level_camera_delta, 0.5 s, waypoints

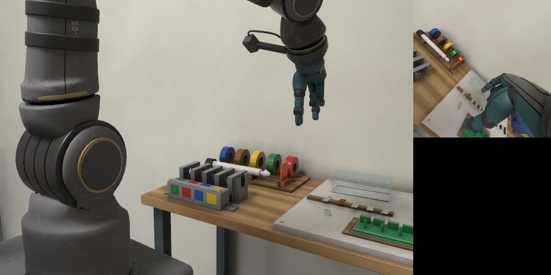R 180 99 667, 0 100 -1, 60 1 80, 42, tips 13 2 104, 13 76 105, 5 37 63. Base. Camera 301, 0 20 98, 100 0 0

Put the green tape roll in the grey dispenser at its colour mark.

R496577697500496500502t500499500i500501500m500500500 B500500500
